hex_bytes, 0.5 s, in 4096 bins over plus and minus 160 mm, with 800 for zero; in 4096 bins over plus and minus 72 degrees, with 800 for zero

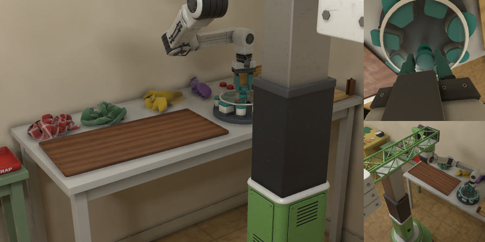R 253 689 2133, 0 100 0, 98 0 22, 45. Base. Camera 810, -1 37 93, 100 3 0

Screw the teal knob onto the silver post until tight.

80380A7FA7FF7FA19D858800800800
